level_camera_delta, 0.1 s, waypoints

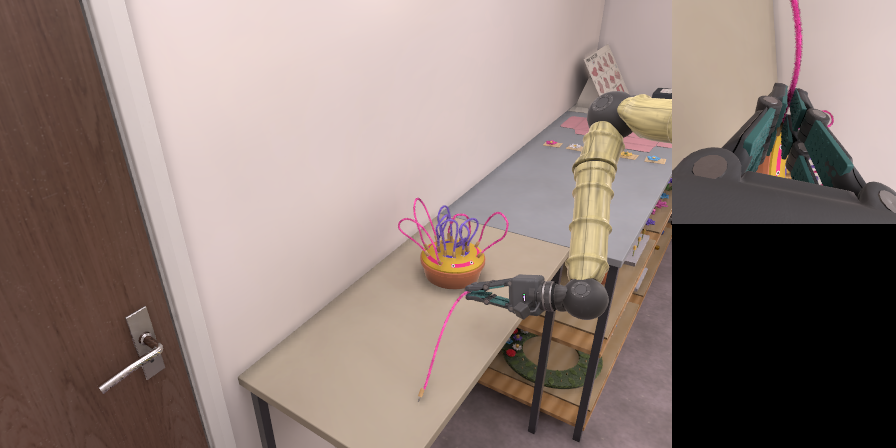R 272 729 973, -82 24 52, 0 -91 42, 7. Base. Camera 847, -4 48 88, 100 8 0

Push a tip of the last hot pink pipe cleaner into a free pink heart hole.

R521495521485495528497 B500500500
